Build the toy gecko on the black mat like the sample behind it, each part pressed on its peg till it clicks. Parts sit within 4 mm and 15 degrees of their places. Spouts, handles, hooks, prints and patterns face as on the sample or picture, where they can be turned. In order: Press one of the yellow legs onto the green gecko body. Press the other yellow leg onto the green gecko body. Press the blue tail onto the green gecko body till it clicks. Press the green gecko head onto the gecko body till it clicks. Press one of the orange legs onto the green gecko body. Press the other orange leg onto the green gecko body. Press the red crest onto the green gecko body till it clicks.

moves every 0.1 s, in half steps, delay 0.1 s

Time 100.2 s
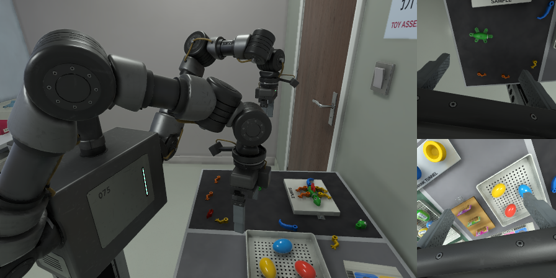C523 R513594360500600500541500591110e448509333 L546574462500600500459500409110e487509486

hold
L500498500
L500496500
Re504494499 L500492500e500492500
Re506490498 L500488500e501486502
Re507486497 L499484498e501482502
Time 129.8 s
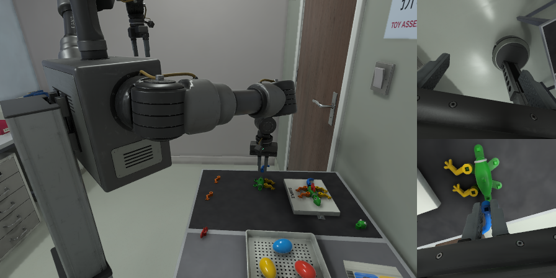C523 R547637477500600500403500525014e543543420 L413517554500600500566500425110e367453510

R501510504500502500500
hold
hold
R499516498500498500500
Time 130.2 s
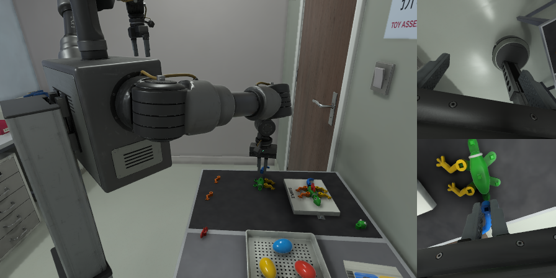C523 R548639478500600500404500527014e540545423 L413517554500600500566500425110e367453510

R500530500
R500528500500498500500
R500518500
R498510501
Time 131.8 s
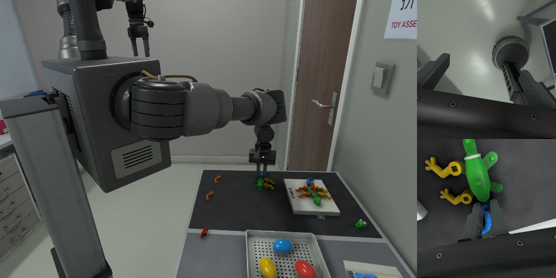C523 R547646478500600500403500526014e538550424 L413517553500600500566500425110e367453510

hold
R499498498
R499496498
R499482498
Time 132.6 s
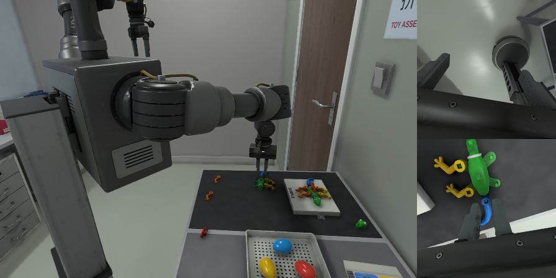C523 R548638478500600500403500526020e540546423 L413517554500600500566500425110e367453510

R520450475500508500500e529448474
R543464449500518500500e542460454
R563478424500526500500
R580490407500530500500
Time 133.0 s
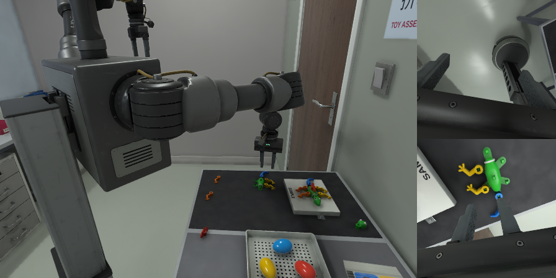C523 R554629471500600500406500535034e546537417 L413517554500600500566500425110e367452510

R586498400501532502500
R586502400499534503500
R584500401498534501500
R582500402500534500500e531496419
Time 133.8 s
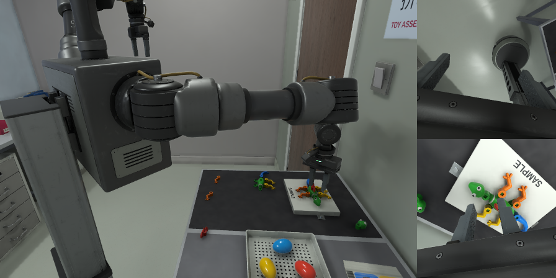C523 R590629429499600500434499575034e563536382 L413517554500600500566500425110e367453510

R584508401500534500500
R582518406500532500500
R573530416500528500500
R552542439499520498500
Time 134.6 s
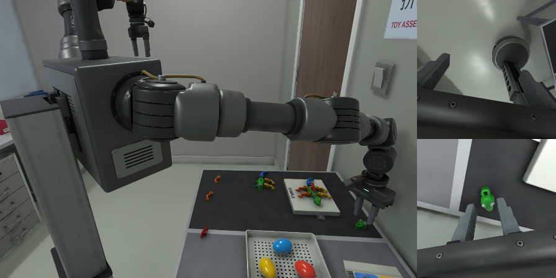C523 R613639402499600500460500592034e562546377 L413517554500600500566500425110e367453510

hold
R500512500
R500526500
R499534503
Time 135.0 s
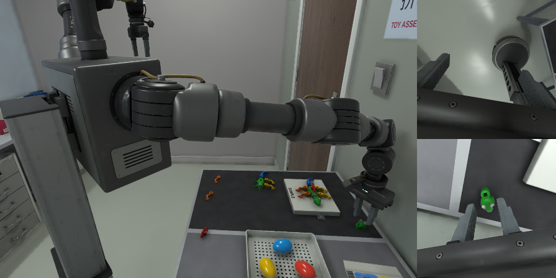C523 R613640402500600500460500592034e562546376 L413517553500600500566500425110e367453510

R501532502
R498526501
R500516500500500500466
hold
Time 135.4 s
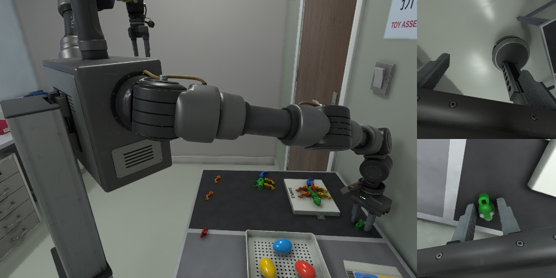C523 R613646402500600500460500592034e561551380 L413517554500600500566500425110e367453510

R500502500
hold
R500498500
R500486500
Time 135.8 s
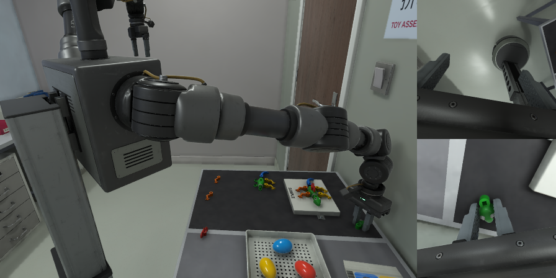C523 R613647402500600500460500592023e560552381 L413517554500600500566500425110e367453510

R500472500
R500458500
R497450499e516452468
R493456503500490500500e515458473
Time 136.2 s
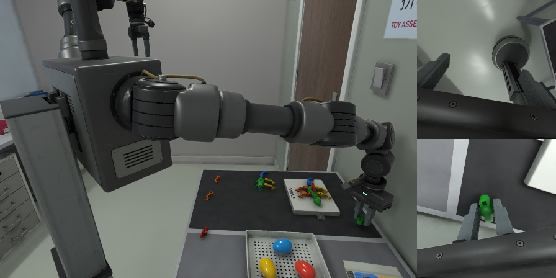C523 R613640402500600500460500592022e562548378 L413517554500600500566500425110e367453510

R485470510501476502500
R470484522501452502500
R455490534500428500500
R445494541500412500500
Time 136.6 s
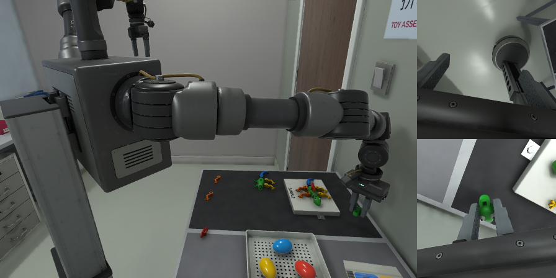C523 R609635405500600500438500579022e564541372 L413517554500600500566500425110e367453510

R441498542500406500500
R439500543500404500500e501476504
R438500545500402500500e499470513
R438498545501404502500
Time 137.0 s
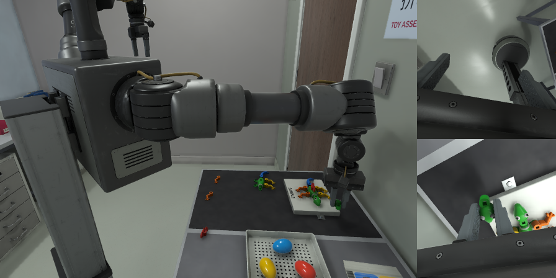C523 R596634414500600500402501521022e564536371 L413517554500600500566500425110e367453510

R440500545501404502500
R440500545501402502500
R440500545500402500500
R439498543500404500500
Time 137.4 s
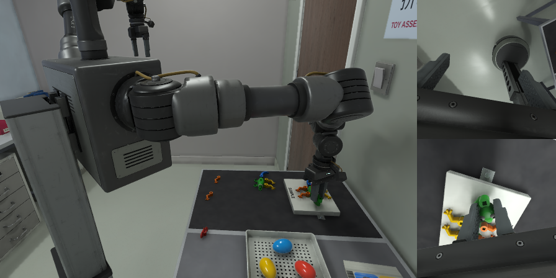C523 R583634424500600500413500451022e564531375 L413517554500600500566500425110e367453510

R439498543500404500500e495492532
R440498545500404500500e493492537
R439500543501404502500e490490540
R440500545501402502500e490496540
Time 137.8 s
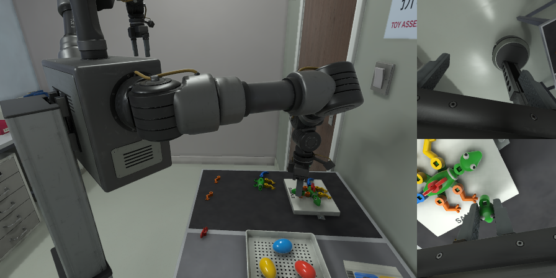C523 R570634433500600500466500406022e562529383 L413517554500600500566500425110e367453510

R440500545500402500500e490502540
R440498545502402499500e485494544
R439500543502404499500e482494548
R439502543500402500500e482502548
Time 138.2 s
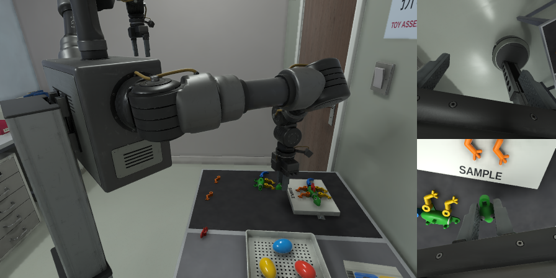C523 R557634442500600500536500407022e560528392 L413517554500600500566500425110e367453510

R440502545500404500500e481496550
R443508541501408502500
R448514537501416502500e476506548
R463518527500440500500e486522531
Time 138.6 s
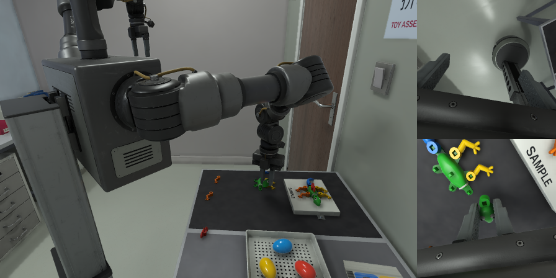C523 R545636451500600500587500451022e555527403 L413517554500600500566500425110e367452510

R481520516502466499500e492524514
R491514505500484500500e495514508
R498504501500494500500
hold
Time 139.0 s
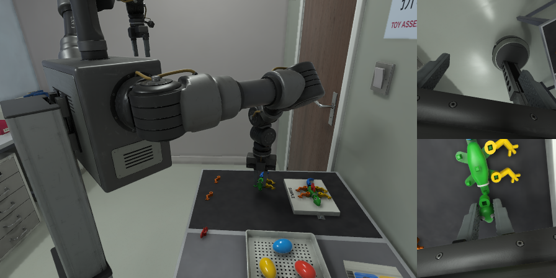C523 R541639454500600500596500473022e553531408 L413517554500600500566500425110e367453510

hold
R500516500500498500500
R502530499
R504530499500498500500
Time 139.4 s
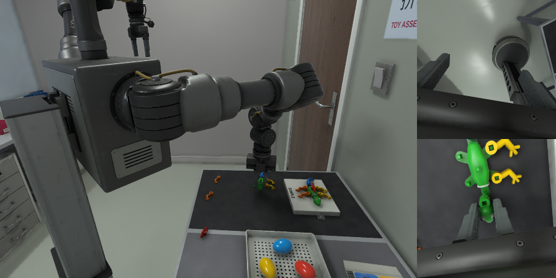C523 R541641454500600500597500474022e553532408 L413517554500600500566500425110e367453510

R504518499
R502510499
R500506500
R500506500
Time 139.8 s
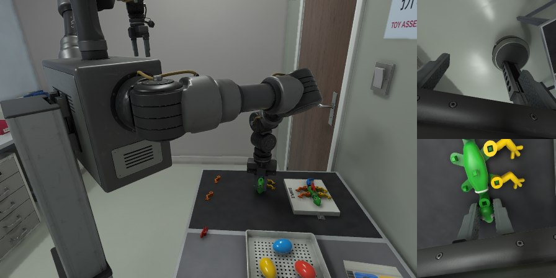C523 R542645454500600500597500475022e552535408 L413517554500600500566500425110e367453510

R498508501
R498510501
R500512500
R499512498
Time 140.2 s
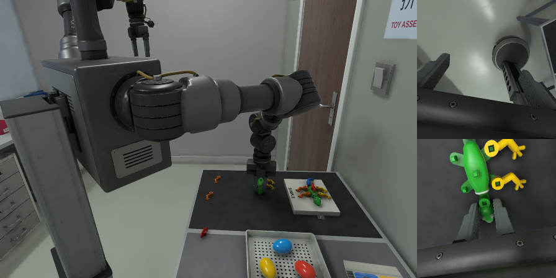C523 R541646455500600500597500475023e552537409 L413517554500600500566500425110e367453510

R499512498
hold
hold
R500506500
R500500500500500500510
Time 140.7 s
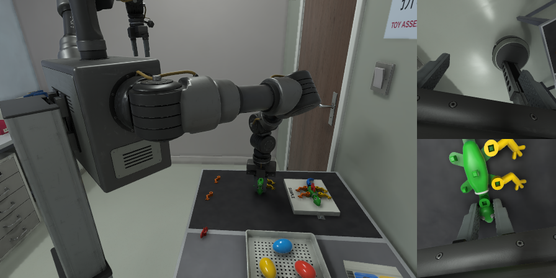C523 R541646454500600500597500475023e552537409 L413517553500600500566500425110e367453510

R500498500500500500506
hold
hold
R499496498
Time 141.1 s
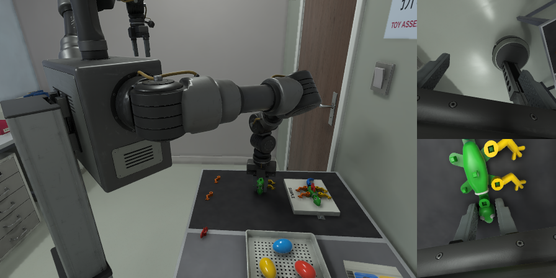C523 R541646455500600500597500475029e552537409 L413517554500600500566500425110e367453510

R499484498
R497470499
R489464500500504500500
R473468497500510500496
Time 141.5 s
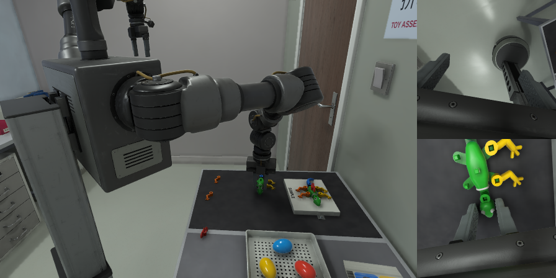C523 R541642454500600500597500475029e552534408 L413517554500600500566500425110e367453510

R443478496500518500500
R414486493498528501500
R396494491498534501500e482508531
R389498491500536500500e475512540
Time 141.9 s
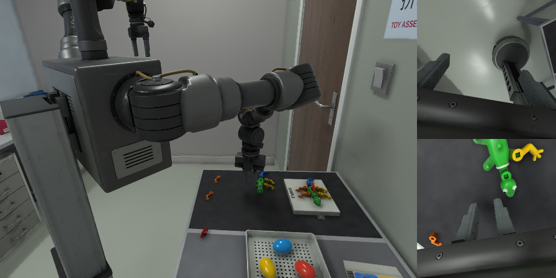C523 R527637453500600500591500459025e552532409 L413517554500600500566500425110e367453510

R385502491500538500500
R385502491501538502500
R391502491501536502500
R405502492498532501500
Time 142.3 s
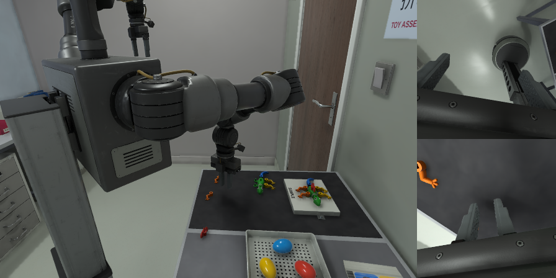C523 R504638451500600501577500437025e546536418 L413517554500600500566500425110e367453510

R429504493498524501500
R455506496500514500500
R482504498500506500500
R496502500
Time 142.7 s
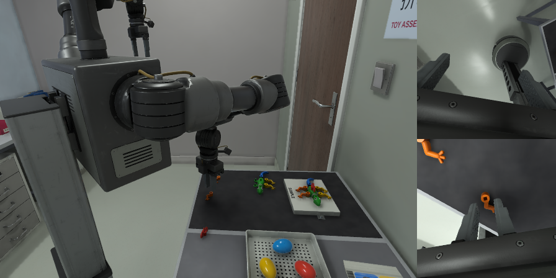C523 R490639450500600500567500426025e538540426 L413517554500600500566500425110e367453510

hold
hold
R502512499
R503524501
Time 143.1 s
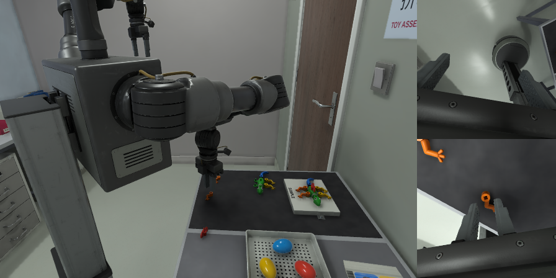C523 R490639450500600500567500426025e538541426 L413517554500600500566500425110e367453510

R500532500
R499532498
R502524499
R500516500500500500475e498508501
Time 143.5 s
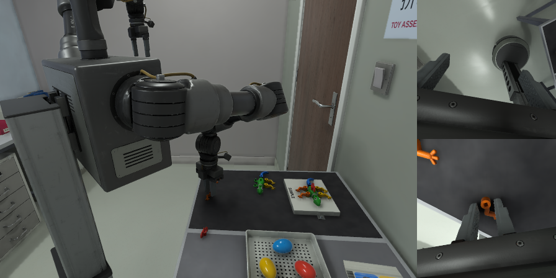C523 R490645450500600500567500426025e537545426 L413517554500600500566500425110e367453510

R500508500e497500503
hold
hold
R500498500
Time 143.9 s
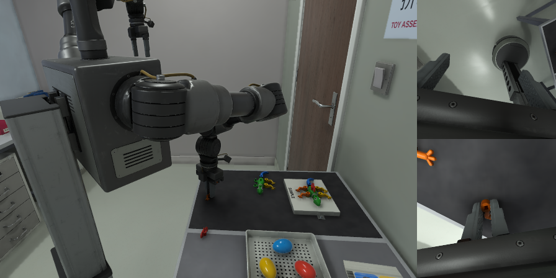C523 R490647450500600500567500426014e537546426 L413517554500600500566500425110e367453510

R502486499
R502474499500502500500
R510466505500508500500
R526462511500516500500
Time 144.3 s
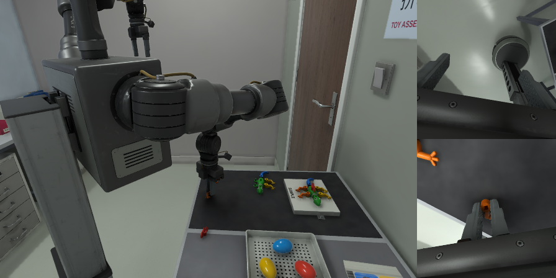C523 R491643450500600500566500425014e537544426 L413517554500600500566500425110e367453510

R555468526500532500500
R582482539500548500500
R600492549500558500500
R609498550500562500500
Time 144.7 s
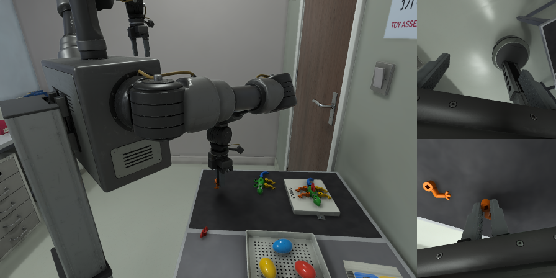C523 R504638457500600500543500410014e542539422 L413517554500600500566500425110e367453510

R610500552500564500500e514498482
R608502552502566499500e506500493
R605502549501562497500
R592502544501554497500
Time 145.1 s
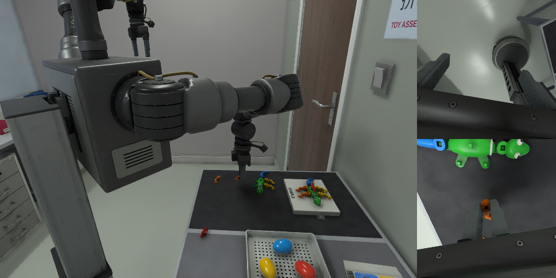C523 R527638468499600500497500400014e545539418 L413517554500600500566500425110e367453510

R568504532500540500500
R539506517500524500500
R516504509
hold
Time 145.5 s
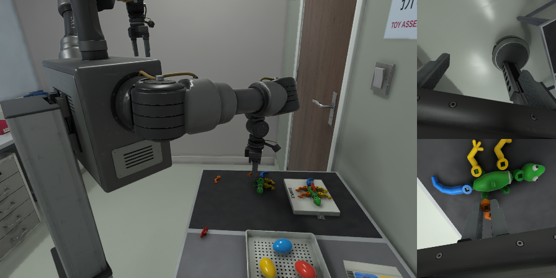C523 R539639474499600500472499404014e544541420 L413517554500600500566500425110e367453510

hold
R499500498
R501502497
R500516500
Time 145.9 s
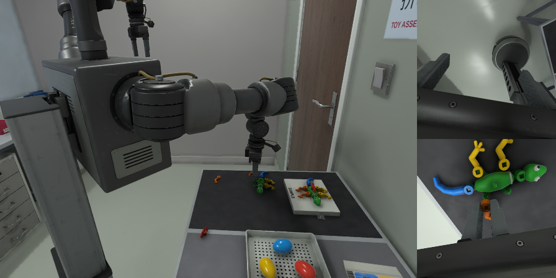C523 R540639474500600500472500404014e543541420 L413517554500600500566500425110e367453510

R498528501
R497526499
R500516500
R500510500
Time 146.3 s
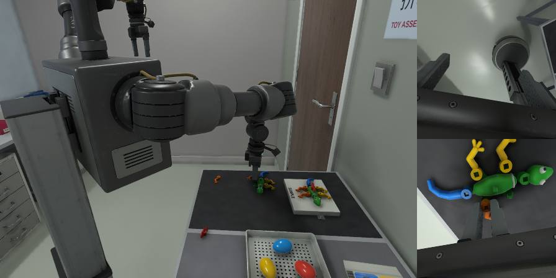C523 R539643474500600500472500404014e542544421 L413517554500600500566500425110e367453510

R499508498
R499508498
R502508499
R500510500
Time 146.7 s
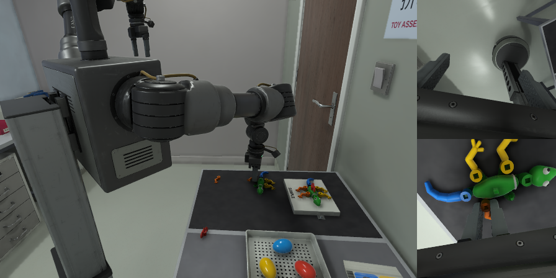C523 R539645474500600500472500404014e542546421 L413517554500600500566500425110e367453510

R498512501
R498512501
hold
hold
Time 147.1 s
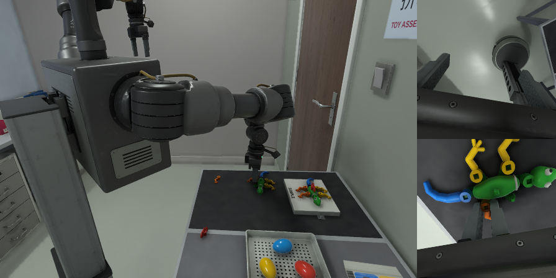C523 R540646474500600500472500404014e542546421 L413517553500600500566500425110e367453510

hold
R498506501
R498500501500500500510
R500498500500500500506
R500498500
hold
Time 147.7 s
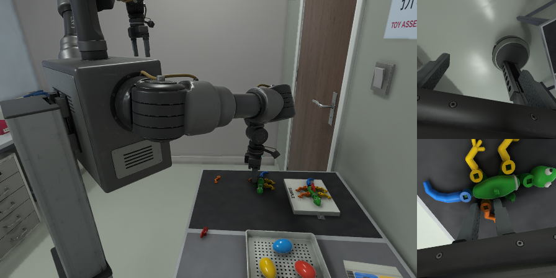C523 R540646474500600500472500404024e542546421 L413517554500600500566500425110e367453510

R497496499
R499484498
R500470500500498500500
R490466502500490500500
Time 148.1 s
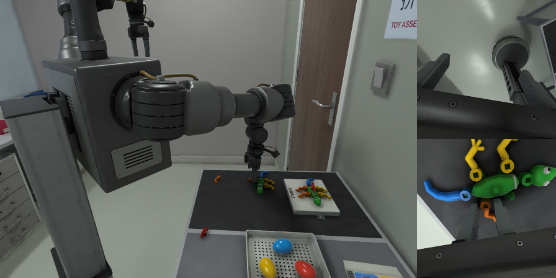C523 R539644474500600500472500404024e542545421 L413517554500600500566500425110e367453510

R472470505500478500505
R441478508500456500500
R413486512500434500500e477476530
R392494516500418500500e465478542
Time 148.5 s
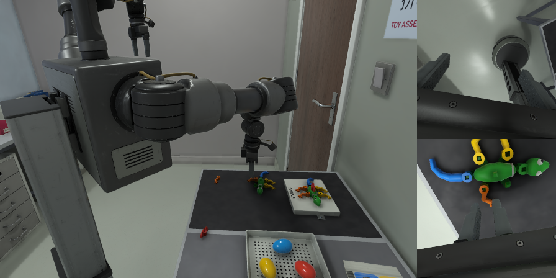C523 R533638475500600500489500401025e542541422 L413517554500600500566500425110e367453510

R386500516500412500500e455480550
R388502515500416500500e450486549
R401502515500424500500
R429504510498444501500
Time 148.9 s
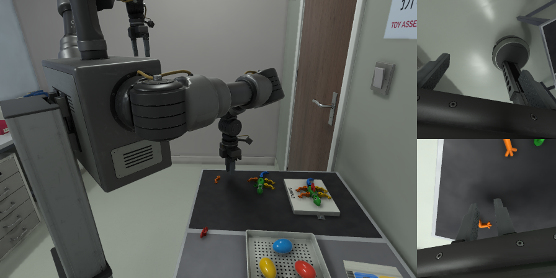C523 R510638478500600500549500413025e533536431 L413517554500600500566500425110e367453510

R457504506499466503500
R482502503501486502500
R496502500
hold
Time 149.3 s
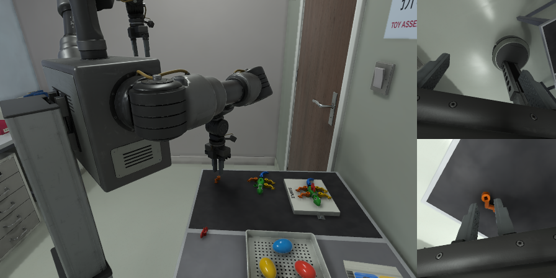C523 R499638480500600500572500430025e527536436 L413517554500600500566500425110e367453510

hold
R500512500500500500500
R500524500
R500532500
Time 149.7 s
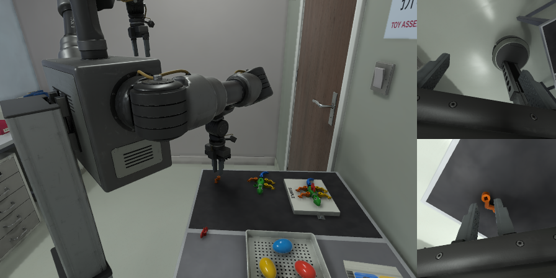C523 R499639480500600500572500430025e527537436 L413517554500600500566500425110e367453510

R502532499
R502526499
R500516500500500500475
R500506500
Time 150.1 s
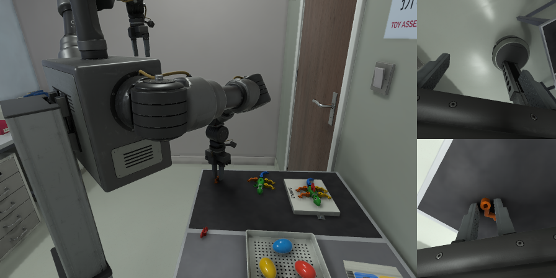C523 R499646480500600500572500430025e526542437 L413517554500600500566500425110e367453510

hold
hold
hold
hold
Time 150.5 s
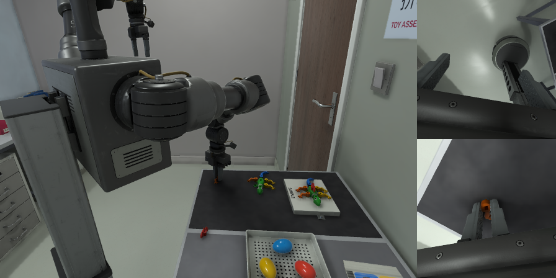C523 R499647480500600500572500430014e526542437 L413517554500600500566500425110e367453510

R500498500
R500488500
R502476499500502500500
R513464495500510500500
R527462487500522500500
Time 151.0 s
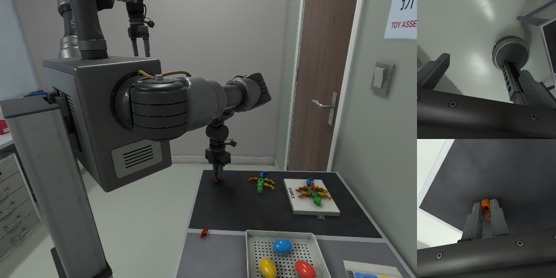C523 R500643480500600500571500429014e526540437 L413517554500600500566500425110e367453510

R555470476500544500500
R583480466500566500500
R600492459500582500500
R607500454500588500500e561506431
